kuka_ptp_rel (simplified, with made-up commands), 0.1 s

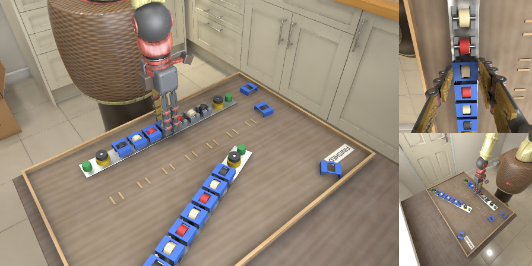R joints 26 18 47 97 1 18 77, 447 -197 47, 0 1 -100, 97 -23 0, 44. Torso joints 367. Base. Camera 940 -641 599, -48 57 -67, 78 63 -2

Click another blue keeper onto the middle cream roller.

GRIP(59.0)
